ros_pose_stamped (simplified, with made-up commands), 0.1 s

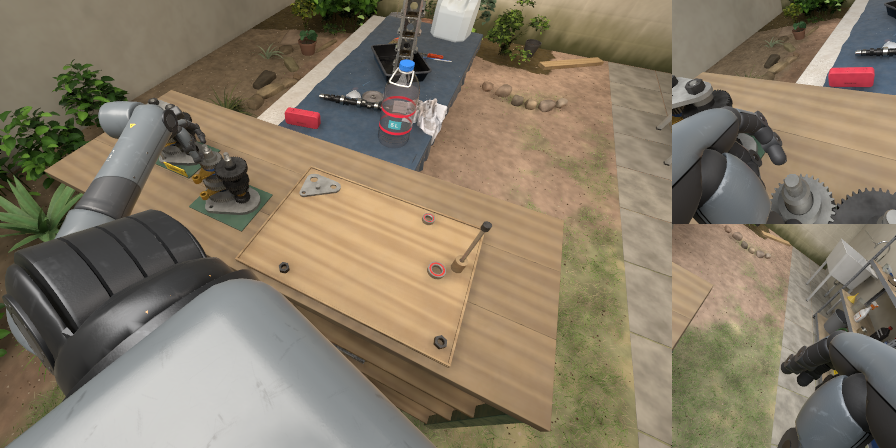R 486 -380 332, 0 0 -100, 100 0 0, 96, tips 17 -13 122, 29 106 123, 6 107 125, -18 107 121. L 317 755 190, 32 -23 -92, -48 -88 5, 31, tips 18 -14 109, 27 -79 110, 6 -44 72, -13 -41 64. Base. Head 43 54. Camera 104 50 721, 43 40 -81, 68 -73 0
right_pose: {position: {x: 0.4863, y: -0.3801, z: 0.3315}, orientation: {x: 0.707, y: 0.707, z: 0.000, w: 0.000}}
right_gripper: {position: 0.0960}
right_thumb: {thumb_x: 0.0168, thumb_y: -0.0127, thumb_z: 0.1219}
right_index: {index_x: 0.0291, index_y: 0.1060, index_z: 0.1235}
right_middle: {middle_x: 0.0056, middle_y: 0.1070, middle_z: 0.1246}
right_ring: {ring_x: -0.0180, ring_y: 0.1068, ring_z: 0.1211}
left_pose: {position: {x: 0.3170, y: 0.7546, z: 0.1899}, orientation: {x: 0.950, y: -0.238, z: 0.187, w: 0.074}}
left_gripper: {position: 0.0307}
left_thumb: {thumb_x: 0.0177, thumb_y: -0.0144, thumb_z: 0.1090}
left_index: {index_x: 0.0269, index_y: -0.0792, index_z: 0.1099}
left_middle: {middle_x: 0.0056, middle_y: -0.0441, middle_z: 0.0723}
left_ring: {ring_x: -0.0132, ring_y: -0.0410, ring_z: 0.0641}
base: {forward: 0.0000, left: 0.0000, turn_left: 0.000}
head: {pan: 0.752, tilt: 0.941}

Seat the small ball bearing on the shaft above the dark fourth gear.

right_pose: {position: {x: 0.4864, y: -0.3804, z: 0.3313}, orientation: {x: 0.707, y: 0.707, z: 0.000, w: 0.000}}
left_pose: {position: {x: 0.3144, y: 0.7568, z: 0.2093}, orientation: {x: 0.950, y: -0.238, z: 0.187, w: 0.074}}
left_gripper: {position: 0.0306}
left_thumb: {thumb_x: 0.0178, thumb_y: -0.0143, thumb_z: 0.1090}
left_index: {index_x: 0.0269, index_y: -0.0790, index_z: 0.1099}
left_middle: {middle_x: 0.0056, middle_y: -0.0438, middle_z: 0.0741}
left_ring: {ring_x: -0.0134, ring_y: -0.0408, ring_z: 0.0655}
